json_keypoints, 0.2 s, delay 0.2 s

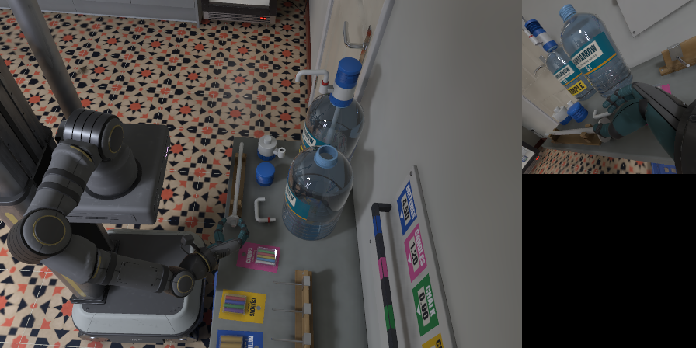R 371 -82 69, 6 98 -21, 99 -8 -8, 31, tips 13 17 104, 20 61 105, 5 61 105. Base. Camera 407 -597 1010, 3 58 -81, 100 1 5
{"arm": {"points": [363.8, -198.9, 94.2, 346.1, -79.8, 70.8, 396.6, -84.0, 66.8], "thumb": [13.0, 17.4, 104.5], "index": [19.7, 61.0, 105.4], "middle": [5.4, 60.8, 105.4]}, "base": [0.0, 0.0, 0.000]}

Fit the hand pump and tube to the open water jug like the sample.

{"arm": {"points": [364.1, -195.7, 86.5, 347.3, -76.4, 63.3, 397.7, -80.8, 59.4], "thumb": [13.0, 17.6, 104.5], "index": [19.7, 60.2, 105.6], "middle": [5.4, 61.3, 105.4]}}
